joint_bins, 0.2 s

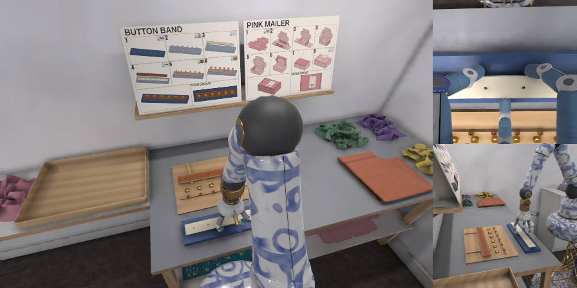R joints 3 26 0 134 0 19 -61, 388 -19 40, 2 -1 -100, 52 85 0, 59, tips 0 -40 147, 35 19 147, -28 16 148. Torso joints 496. Base. Head -15 41. Camera 21 130 769, 73 -19 -66, -26 -97 0

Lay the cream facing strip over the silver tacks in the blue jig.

128 130 128 128 128 126 128 79 128 128 128 128 128 128 128 128 128 128 128 128 128 128 128
